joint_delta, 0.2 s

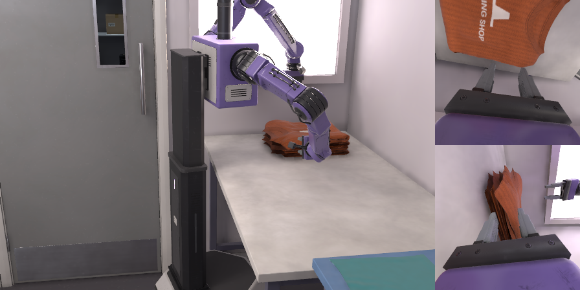R joints 49 72 77 110 19 -42 -46, 355 -134 88, 18 96 -22, 4 21 98, 44. L joints 150 -8 6 111 17 -45 96, 469 182 231, 0 1 -100, -98 19 0, 50. Torso joints 834. Base. Camera -668 -1877 744, 33 89 -31, 94 -34 1

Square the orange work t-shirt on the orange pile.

R495486501492504507491500 B500500500
